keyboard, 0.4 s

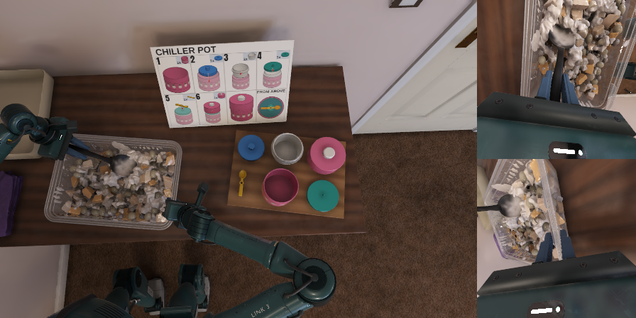R -205 957 121, -52 77 38, 81 58 -6, 16. L -471 891 263, 29 95 -11, -14 -8 -99, 19. Base. Camera 1904, 0 97 26, 100 0 0

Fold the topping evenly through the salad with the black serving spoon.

R> x16 L> a2 f27 s5 k1 e2 l22 x10
